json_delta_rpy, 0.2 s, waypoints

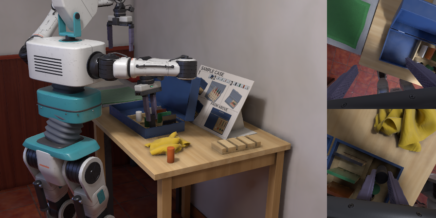R 302 -266 85, -3 -15 -99, -98 20 0, 30. L 503 75 357, 0 0 -100, 0 -100 0, 128. Base. Camera -1256 -1378 744, 79 53 -31, 56 -83 0

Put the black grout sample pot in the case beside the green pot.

{"right": {"position": {"x": 0.3, "y": 1.4, "z": -4.0}, "grip": 0.00}, "base": {"forward": 0.0, "left": -0.1, "turn_left": 0.0}}
